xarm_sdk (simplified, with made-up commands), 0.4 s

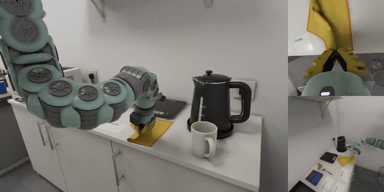R 522 -76 63, 24 29 -93, -4 -95 -31, 0. Camera 69 -407 380, 78 54 -32, 55 -83 -7
arm.set_servo_cartesian([522.2, -76.3, 63.4, -161.6, -12.5, -6.4])
arm.set_gripper_position(3)

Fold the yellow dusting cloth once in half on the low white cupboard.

arm.set_servo_cartesian([529.0, -91.9, 39.7, -150.9, -11.6, -6.8])
arm.set_gripper_position(0)
